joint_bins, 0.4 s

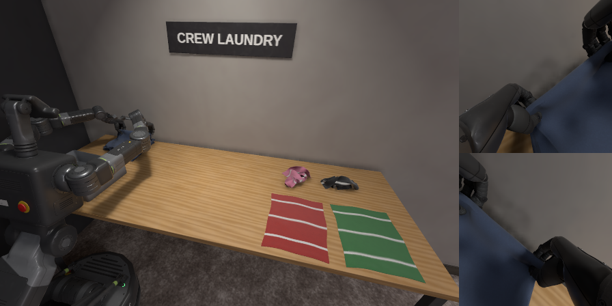R joints 104 10 -84 50 -114 62 -143, 757 -51 83, 6 3 -100, 99 13 7, 4, tips 17 42 122, 22 62 126, 3 60 125, -13 56 121, -27 56 109. L joints 112 23 -99 59 79 -54 37, 752 145 83, 6 -3 -100, -99 10 -6, 2, tips 17 -44 122, 21 -62 126, 4 -60 125, -13 -56 122, -28 -57 109. Torso joints 155. Base. Camera -450 -905 733, 85 17 -50, 21 -98 2

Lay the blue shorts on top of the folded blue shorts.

126 121 130 110 133 124 117 0 128 128 128 128 128 128 128 128 128 128 128 128 128 128 128 123 121 131 112 132 129 119 0 128 128 128 128 129 128 128 128 128 128 128 128 128 128 128 128 128 128 128
